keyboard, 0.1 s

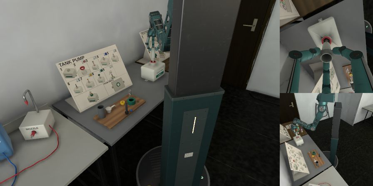R 86 457 1316, -2 100 -1, -1 -1 -100, 36, tips 0 -26 152, 23 13 152, -23 13 152. Base. Camera 692, -2 54 84, 100 3 0

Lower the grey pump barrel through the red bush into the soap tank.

> f10 x15
